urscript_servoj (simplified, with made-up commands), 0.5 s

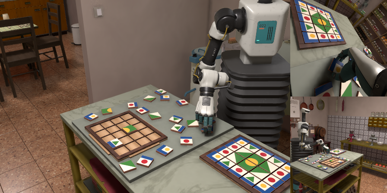R joints -13 15 131 4 -80 19, 357 -287 41, 0 0 -100, 99 -16 0, 46, tips 15 15 124, 24 77 125, 7 76 125, -10 40 62, -21 39 55. Torso joints 369. Base. Camera 1475 -466 751, -89 -8 -45, -7 100 -3
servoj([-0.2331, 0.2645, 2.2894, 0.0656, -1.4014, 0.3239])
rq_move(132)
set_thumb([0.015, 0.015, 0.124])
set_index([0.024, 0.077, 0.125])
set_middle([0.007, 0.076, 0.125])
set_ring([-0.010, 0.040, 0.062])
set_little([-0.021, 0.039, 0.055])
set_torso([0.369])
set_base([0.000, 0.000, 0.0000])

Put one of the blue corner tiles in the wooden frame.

servoj([-0.2401, 0.7715, 2.2668, 0.5041, -1.2301, 0.4343])
rq_move(172)
set_thumb([0.016, 0.027, 0.123])
set_index([0.023, 0.072, 0.125])
set_middle([0.006, 0.069, 0.124])
set_ring([-0.010, 0.041, 0.057])
set_little([-0.021, 0.040, 0.053])
